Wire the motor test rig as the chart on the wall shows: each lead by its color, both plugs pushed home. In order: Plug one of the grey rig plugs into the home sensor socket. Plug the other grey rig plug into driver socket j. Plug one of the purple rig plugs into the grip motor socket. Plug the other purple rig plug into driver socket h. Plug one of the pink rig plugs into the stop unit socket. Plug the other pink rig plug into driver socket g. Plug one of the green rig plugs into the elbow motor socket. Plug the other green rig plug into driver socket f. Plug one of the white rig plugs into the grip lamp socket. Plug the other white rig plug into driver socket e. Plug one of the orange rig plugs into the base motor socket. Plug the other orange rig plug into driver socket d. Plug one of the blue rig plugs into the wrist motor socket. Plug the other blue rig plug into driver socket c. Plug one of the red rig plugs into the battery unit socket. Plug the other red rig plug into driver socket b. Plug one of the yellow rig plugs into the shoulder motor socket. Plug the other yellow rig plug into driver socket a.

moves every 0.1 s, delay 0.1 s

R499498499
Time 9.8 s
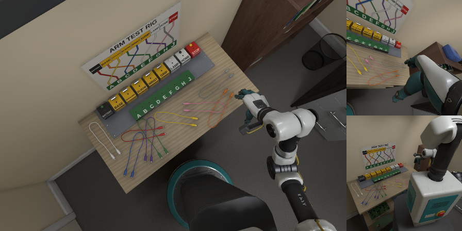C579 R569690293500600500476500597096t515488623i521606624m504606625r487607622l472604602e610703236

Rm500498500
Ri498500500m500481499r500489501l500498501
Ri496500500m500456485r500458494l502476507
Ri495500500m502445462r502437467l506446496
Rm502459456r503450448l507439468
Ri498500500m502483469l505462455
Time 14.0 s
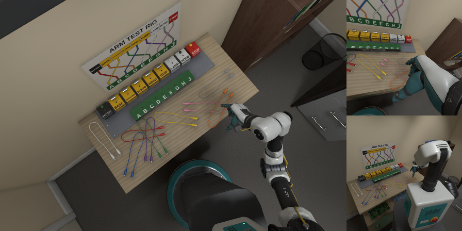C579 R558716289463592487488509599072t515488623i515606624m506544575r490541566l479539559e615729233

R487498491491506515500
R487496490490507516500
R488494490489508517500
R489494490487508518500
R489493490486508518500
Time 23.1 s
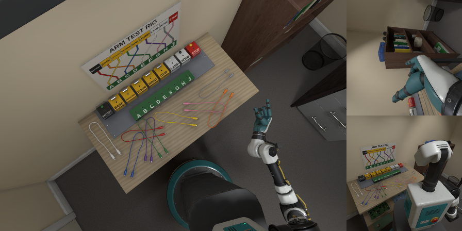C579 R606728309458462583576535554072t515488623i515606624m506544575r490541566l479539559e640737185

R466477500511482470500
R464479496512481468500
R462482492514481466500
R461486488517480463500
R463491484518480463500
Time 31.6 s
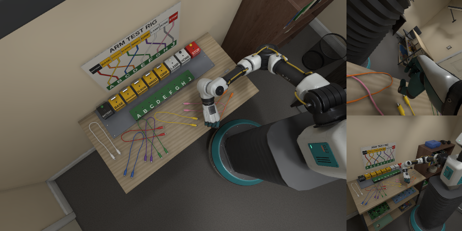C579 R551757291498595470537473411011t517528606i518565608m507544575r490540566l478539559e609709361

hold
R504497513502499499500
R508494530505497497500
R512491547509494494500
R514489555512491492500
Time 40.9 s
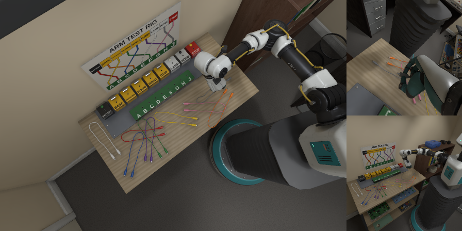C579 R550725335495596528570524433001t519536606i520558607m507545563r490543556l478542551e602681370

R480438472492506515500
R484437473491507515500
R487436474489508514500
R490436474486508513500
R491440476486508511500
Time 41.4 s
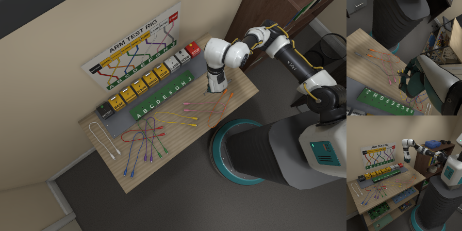C579 R540694322472595516554529421001t519536606i519558607m507545563r490543556l478542551e594678367

R493453480488506508500
R495469485490503505500
R497482491494502503500
R499491496497501501500t501507497i501493497
Rt500504499i500496499
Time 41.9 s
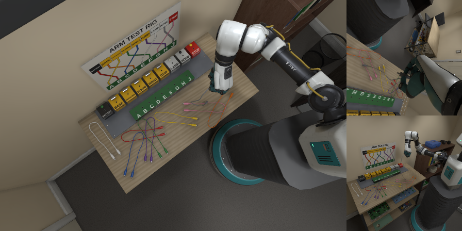C579 R537677314462593503545522413001t519536606i519558607m507545563r490543556l478542551e589678364

hold
R501498498i501495497
Ri501495497
hold
B498499497
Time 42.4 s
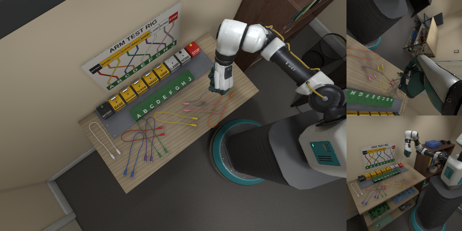C579 R537676314462593503545521413002t519535607i518558607m507545563r490543556l478542551e589678364

B492496488
B483491474
B473486460
B466482450
B462480445
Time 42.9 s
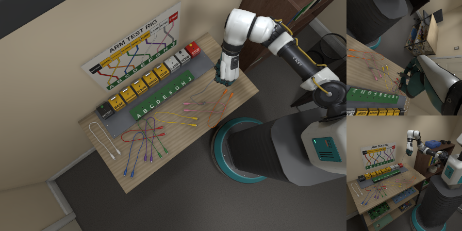C579 R548676330463593506537521410002t519535607i518558607m507545563r490543556l478542551e611676379

B463481445
B467483450
B474487461
B484492475
hold
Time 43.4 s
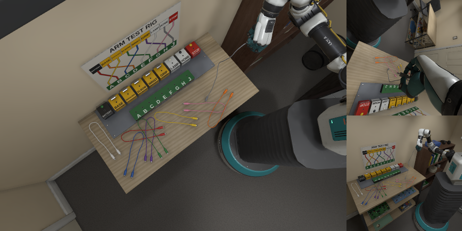C579 R578676360464592512521521404002t519535607i518558607m507545563r490543556l478542551e642678395

hold
hold
hold
hold
hold
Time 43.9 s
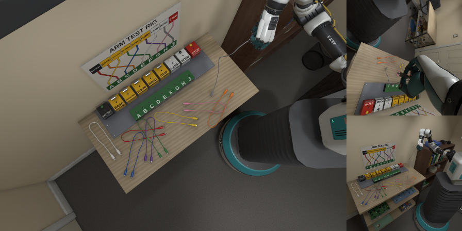C579 R578677361465593513520521404002t519535607i518558607m507545563r490543556l478542551e643678396

hold
hold
Rt501505497
hold
hold
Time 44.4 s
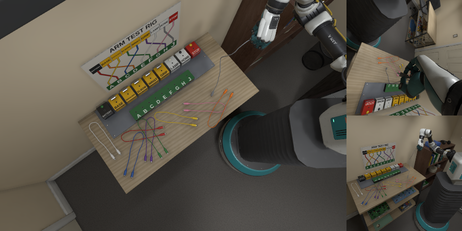C579 R579676361465593513520521404002t519535606i518558607m507545563r490543556l478542551e643678396

R506485495501498504500
R512470491502497508500
R518455484502498512500
R521447478501500514500
R522443479501505515500
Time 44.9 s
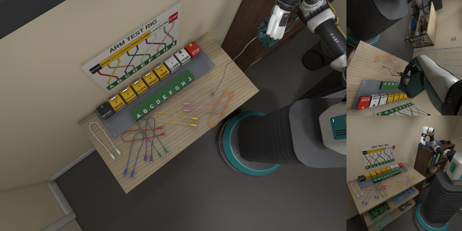C579 R583664357453587514520526405002t519535606i518558607m507545563r490543556l478542551e643671397

R517448484500509515500t501507497i501494497
R493476497499507510500t501508496i501493496
R466507511499504504500t501509496i502492496
R449526521500505502500t501510495i502491495
R445531523500510504500i502490495
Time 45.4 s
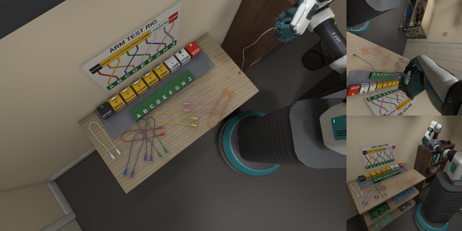C579 R579652356440578519506528404001t520536606i519558607m507545563r490543556l478542551e636673394

R447531523501518508500
R451531523501524512500
R457529521502525513500
R462528518502525513500
R465526515501523512500
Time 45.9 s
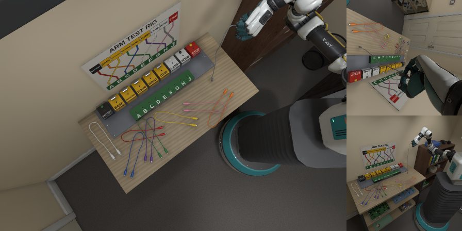C579 R554668369439568540469526409001t520536606i519557607m507545563r490543556l478542551e634688389

R469524513501521511500
R472524513501520510500
R474525512501520510500
R476527512501520509500
R476529512501520509500
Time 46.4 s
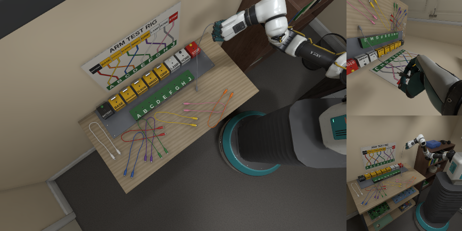C579 R539681378447558561435518426001t520536606i519557607m507545563r490543556l478542551e626709373

R476532512501521510500
R475535512502522510500
R474541513502523511500
R474545513502523511500
R474552513501524511500
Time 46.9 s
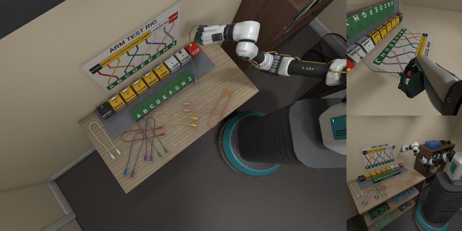C579 R527699385464550579410505456001t520536606i519557607m507545563r490543556l478542551e622724350

R476555512502522511500
R479557509502519509500
R482558507502516508500
R485557505501512507500
R489558504501508505500
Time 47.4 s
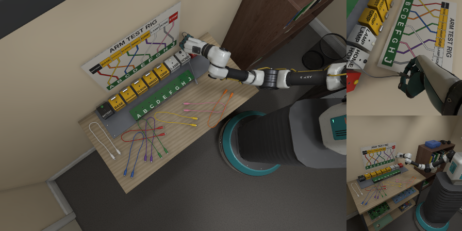C579 R516727392486545588401491489001t520536606i519557607m507545563r490543556l478542551e621728338

R493549503
R497537501500501501500
R499522500t500509496i501491495
R500511499t500506498i501494497
Rt500504499i501496498
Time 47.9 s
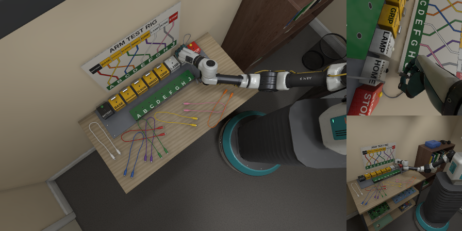C579 R513747393489545589401487495001t520535606i518557607m507545563r490543556l478542551e620728337

R501499499t500504498
hold
hold
R502507501502497493500
R503514501504494488500
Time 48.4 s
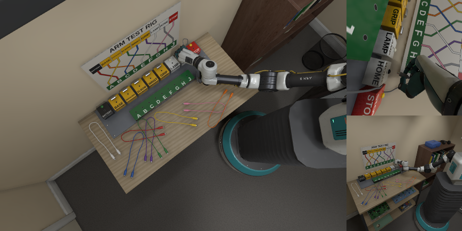C579 R513748393489545589401488494002t520535607i519558607m507545563r490543556l478542551e620728337

R503515501503495490500
R502511500
R501507499
R501505499
R501504499
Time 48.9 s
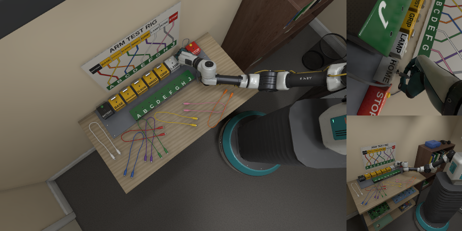C579 R514755394489543590401500488002t520535607i519558607m507545563r490543556l478542551e619727337

R501503499
R501502499t500505497i501495497
Rt500506497i501494496
Rt500507497i501493496
Rt501508496i501492496
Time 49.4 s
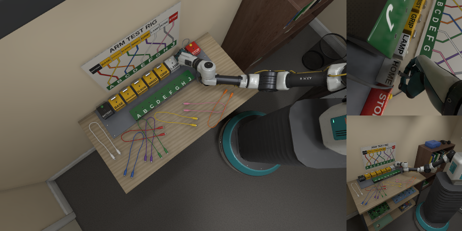C579 R513756394489543590401499488001t519535606i519558607m507545563r490543556l478542551e619727337

Rt502510496i502491496
Rt502511495i502490495
hold
R502501498t502515492i503486491
R501502497500500501500t503519488i504483488
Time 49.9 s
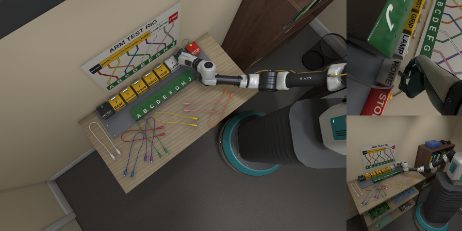C579 R513756394489543590401499488000t519536606i519557607m507545563r490543556l478542551e619727337

R501504496499500502500i504482488
R502506496499500503500t503520488
R502508497499500503500
R502510498500500503500
R502511498
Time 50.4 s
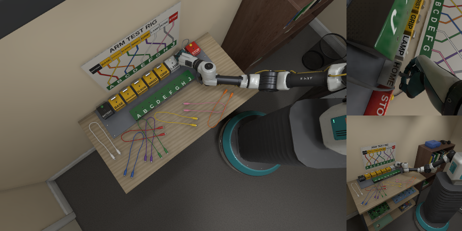C579 R513757393487543589401495489000t517536606i519557607m507545563r490543556l478542551e620728337

hold
R501506498499500499500
R501504498499500498500
R501502498500500497500
hold
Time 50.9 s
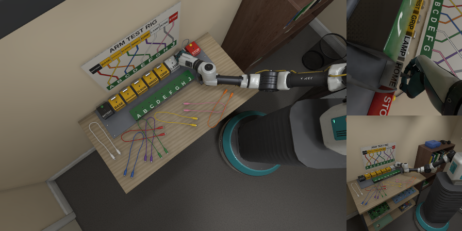C579 R514758393487543589401495488000t517536606i519557607m507545563r490543556l478542551e620728337

R501502498
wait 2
R501500498t503510495i502490495
R500498498t499500500i500499500
R501496493t500498500i500502500
R502493486t500496501i500504500
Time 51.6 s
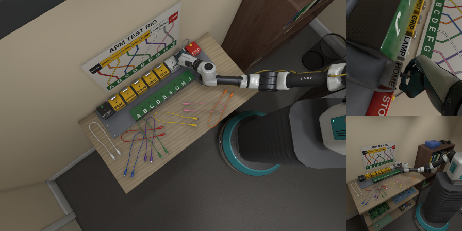C579 R513758393488543589401496488002t518534607i518558607m507545563r490543556l478542551e620728336

R504487479t500494501i499507500m500499503r500499502l500499501
R506480475t500495501m500499507r500497503l501497503
R512474475497500499500t500498499m500498507r500499505l500499504
R519469478493499497500t500500499m500500506r500499503l500499503
R524473484488497495500m499500505r500500502l500501504
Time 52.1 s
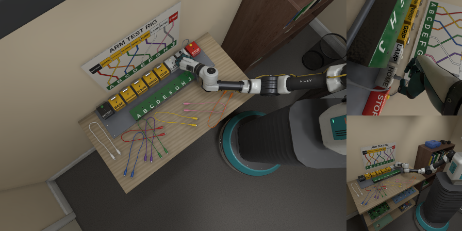C579 R516750382488546588401497488011t518529607i518565607m507543570r490541560l478540554e625733331

R526479490484495493500r500500502l501499504
R527485494481494491500r500500502l501499504
R528487495479494490500r500500502
R529489497477494490500m500500501r500500502
R529491498477494490500r500500502
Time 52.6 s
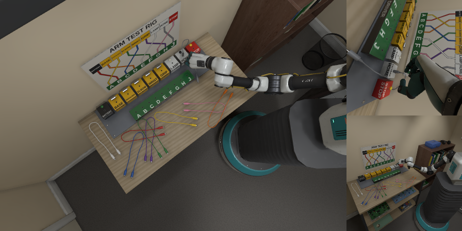C579 R530743377488572568403504478011t518529607i517565607m506543573r490541563l479539559e631734340

R528492500478494491500r500500502
R527493500479494491500
R526495501479494491500
R525496502480495491500
R525496503480495491500
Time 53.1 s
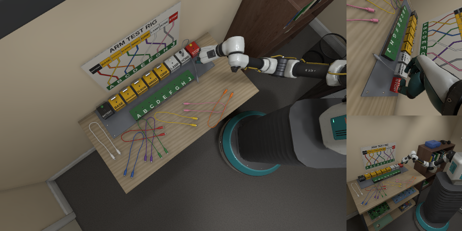C579 R543741375494593537407508464011t518529607i517565607m506543574r490541565l479539560e640726365

R525497502480495491500
R524497503480495491500
R524497503480495491500
R524498504480496492500
R525499504479496491500
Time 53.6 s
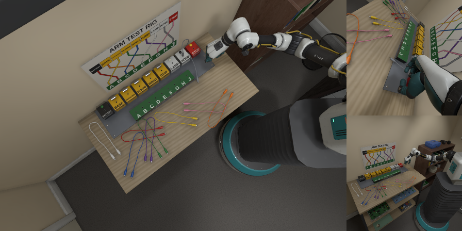C579 R556741375507600505413509452011t518529607i517565607m506543574r490541565l479539560e651708386

R525498504478495491500
R525498504477494491500
R523498504479495492500
R518498503484497493500
R512497502491498496500
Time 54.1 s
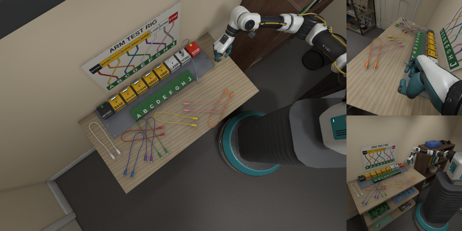C579 R569741375523593471419501441011t518529607i517565607m506543574r490541565l479539560e655696393

R507497500
hold
hold
R501498500
hold
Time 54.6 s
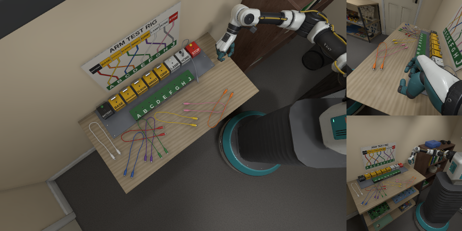C579 R571741375525591466420500440011t518529607i517565607m506543574r490541565l479539560e656695394

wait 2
R488502493500501500500
R476505487500503500500
R471507482499513500500
R474505484499525500500
R479504488499531501500
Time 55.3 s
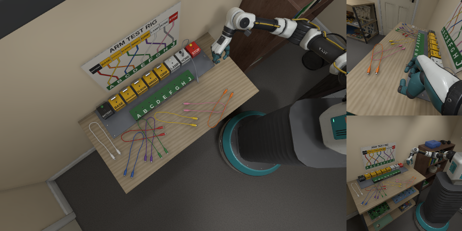C579 R562743371521590463413500450011t518529607i517565607m506543574r490541565l479539560e652704388

R483504490499532501500
R486504491499530501500
R486504490499529501500
R487503491499528501500
R488503491499528501500
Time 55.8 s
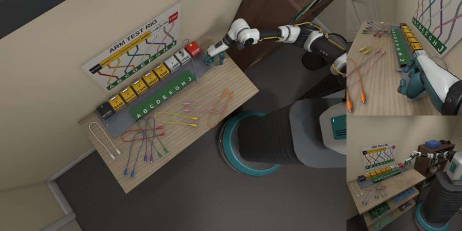C579 R552746366498590456400499501011t518529607i517565607m506543574r490541565l479539560e659710386

R488503491499528501500
R488504491499528501500
R488504491499530501500
R488505491499531501500
R488505490499531501500
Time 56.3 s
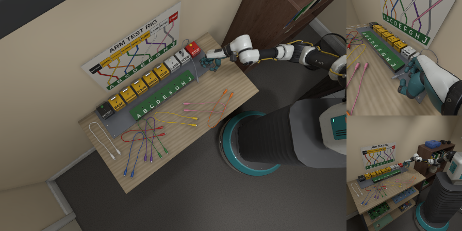C579 R545748363475588460413498550011t518529607i517565607m506543574r490541565l479539560e656730367

R487506490499532501500
R487508491499533500500
R487509490499533500500
R487510490499532500500
R488511490499532500500
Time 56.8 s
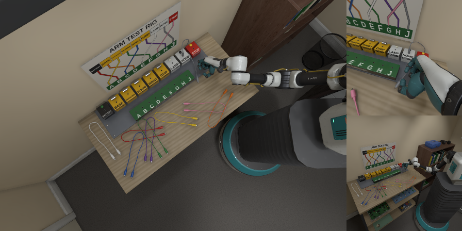C579 R537752359456587478454499589011t518529607i517565607m506543574r490541565l479539560e644741335

R490510492500526500500
R492510493500520500500
R495508496500511500500
R498506497
hold
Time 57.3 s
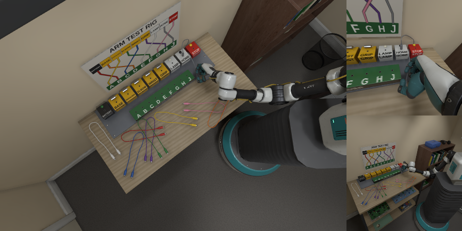C579 R533758357450587493488501599011t518529607i517565607m506543574r490541565l479539560e636740323

hold
hold
R500499499t500505500i501495500
R499501499
R499513499
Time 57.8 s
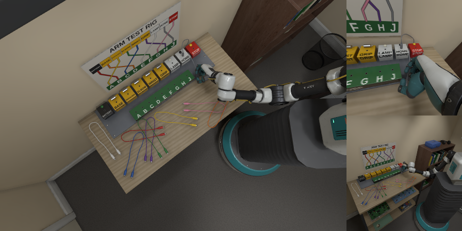C579 R532759357451587493487500599005t518532607i518562608m506543574r490541565l479539560e636740323

R500525499t500502500i500495500
R502530499
R501524500t500501500
R501517499t500502500i500499500
R501512499t500502498i501496498m500501499
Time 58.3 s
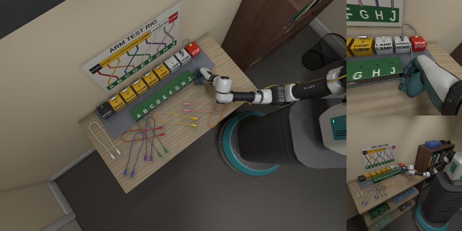C579 R532771357451587493487500599001t518535607i518558608m506543574r490541565l479539560e638741323

R501506499t501508495i502490495m500500497r500500498l500500498
R502503499t502513492i503486492m500500497r500500497l501500497
R506503498t501510495i502488494m500500497r500500497
R510501499t499496503i499506503m500500503r500500502l500500502
R514500500t499496503i499506503m500500503r500500502l500500502
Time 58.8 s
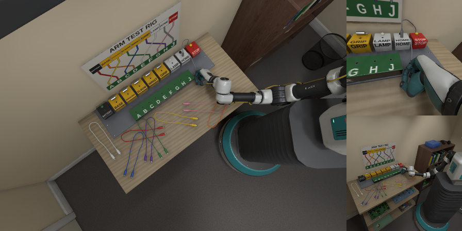C579 R534774357451587493487500599000t518541603i520552606m506543570r490541563l479539557e641742323

R515500501t499496503r500500502
R516501501i499504502m500501503r500500502l500500501
R515502501t500499501
R515502501i499503501m500500501
R516503501i499502501
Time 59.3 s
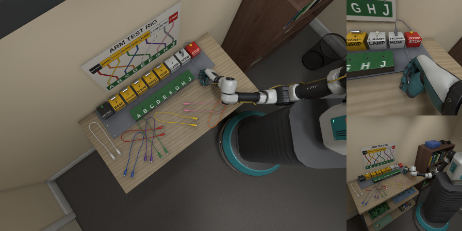C579 R541774357450586494487500599000t517537606i519558608m506544575r490540566l478539560e647744324

R516504500
R515504500i499501501
R509502500i499501501
R505500500
R502491500
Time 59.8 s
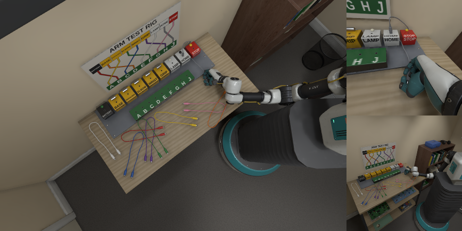C579 R546774358450587493487500599000t518537607i518558608m506543574r490541566l478539560e652745324

R502481500
R500467500i499500500
R500461499i500499500
R500471499i500499499
R501488499
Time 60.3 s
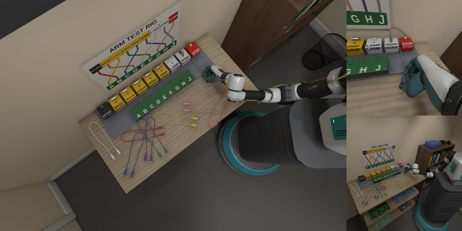C579 R546762358450587493487500599000t518537607i518558609m506543574r490541566l478539560e650744325

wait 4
R500498499
hold
hold
hold
R500494502500494501500t500492500i499508500
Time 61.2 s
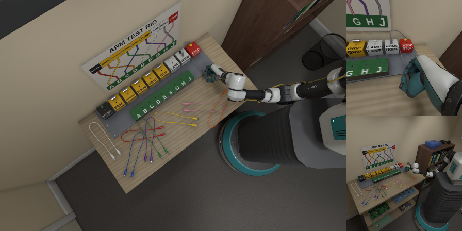C579 R546761358451587493487500599000t518537607i518558608m506543574r490541566l478539560e649744325

R500489505500487501500
R499488507500478500500
R499490507500472500500
R499493507500469500500
R499494507499469501500
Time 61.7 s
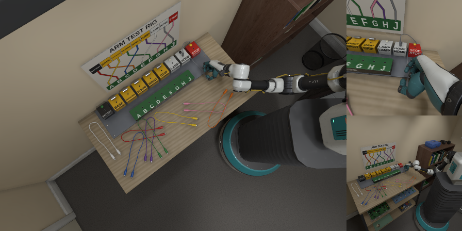C579 R545758360456587475451500587011t518529607i517566608m506543574r490541566l478539560e655742343

R499495507499469501500
R499495507499469500500
R498497506499470500500
R498497506499471500500
R498497505499473501500
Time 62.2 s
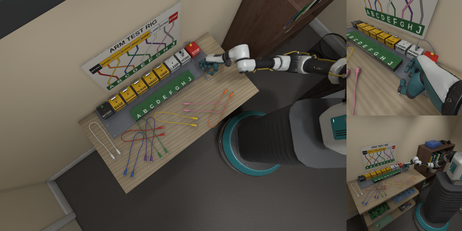C579 R545757363475586455414501550011t518529607i517566608m506543574r490541566l478539560e659729368

R498497506499474501500
R499499505499475500500
R499499505500475500500
R499499504500475500500
R499500504500475500500
